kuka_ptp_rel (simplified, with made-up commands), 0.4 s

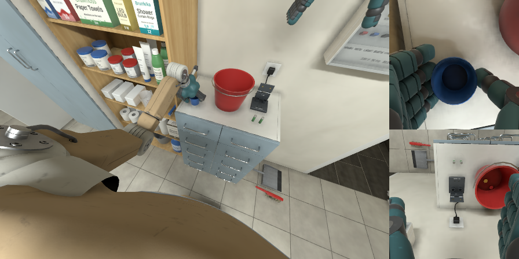R joints 116 18 0 19 -114 -83, 667 -149 493, 0 0 -100, -1 100 0, 156, tips 0 -96 181, 43 93 184, 14 93 184, -14 93 184, -43 93 184. L joints 30 17 86 -160 84 -91, 685 266 55, 50 -10 -86, -18 -98 2, 56, tips 0 43 180, 43 -39 183, 14 -39 183, -14 -39 183, -43 -39 183. Torso joints 661. Camera 90 29 599, 54 21 -82, 37 -93 0

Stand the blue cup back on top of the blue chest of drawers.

R: PTP_REL {A1 -0.10, A2 -0.03, A3 0.12, A4 0.02, A5 -0.07, A6 0.05}
L: PTP_REL {A1 -0.26, A2 -0.06, A3 -0.41, A4 -0.01, A5 -0.94, A6 -0.39}
L: GRIP(41.4)
